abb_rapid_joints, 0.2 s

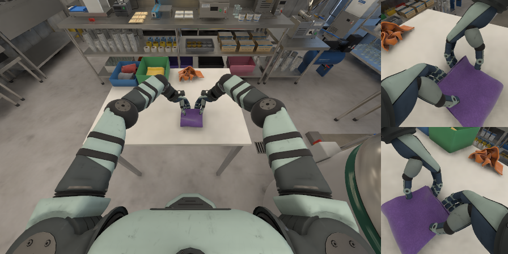R joints 92 8 64 39 43 -37 -47, 624 -46 843, -45 36 -82, 88 33 -34, 52, tips 13 7 104, 18 72 105, 3 71 105, -10 72 103. L joints 91 4 63 35 44 -39 -46, 621 21 841, -47 -35 -81, -87 34 35, 51, tips 12 -8 105, 18 -72 105, 3 -72 105, -11 -72 102. Torso joints 688. Base. Head 0 56. Camera 127 0 1409, 56 0 -83, 0 -100 0
T_ROB_R: MoveAbsJ [92.3,8.3,63.6,39.1,43.5,-36.8,-47.3], vmax, fine, tool0;
T_ROB_R: g_MoveTo 51.7;
T_ROB_R: Set_thumb [12.6,7.1,104.5];
T_ROB_R: Set_index [17.6,71.5,105.2];
T_ROB_R: Set_middle [3.3,71.2,104.8];
T_ROB_R: Set_ring [-10.3,71.5,102.5];
T_ROB_L: MoveAbsJ [91.4,3.6,62.6,34.7,43.8,-38.9,-46.4], vmax, fine, tool0;
T_ROB_L: g_MoveTo 51.5;
T_ROB_L: Set_thumb [12.4,-7.5,104.7];
T_ROB_L: Set_index [17.9,-71.7,105.3];
T_ROB_L: Set_middle [3.4,-71.6,105.2];
T_ROB_L: Set_ring [-10.8,-72.0,102.4];
Set_torso [688.0];
Set_base [0.0,0.0,0.0];
Set_head [0.0,55.9];

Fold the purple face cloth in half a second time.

T_ROB_R: MoveAbsJ [90.9,3.5,61.0,29.0,44.2,-42.6,-49.5], vmax, fine, tool0;
T_ROB_R: Set_thumb [12.6,7.0,104.5];
T_ROB_R: Set_index [17.6,71.3,105.1];
T_ROB_R: Set_middle [3.3,71.4,104.8];
T_ROB_L: MoveAbsJ [90.6,-0.4,57.4,26.7,41.4,-45.3,-45.1], vmax, fine, tool0;
T_ROB_L: g_MoveTo 51.6;
T_ROB_L: Set_thumb [12.5,-7.8,104.6];
T_ROB_L: Set_index [17.9,-71.1,105.3];
T_ROB_L: Set_middle [3.4,-71.1,105.2];
T_ROB_L: Set_ring [-10.7,-71.7,102.3];
Set_base [-0.1,0.0,0.0];
